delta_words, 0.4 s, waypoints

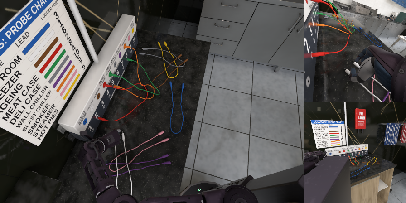R -218 843 301, -20 91 37, 87 -1 50, 13, tips 14 21 90, 14 57 92, 5 37 62, -9 34 55, -18 32 50. Base. Camera 903, -3 87 50, 100 3 0

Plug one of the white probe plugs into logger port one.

R left 1 down 65 away 1 ccw 1 open 1t499500500i500501500m500500499r500500499l500500500 B500500500
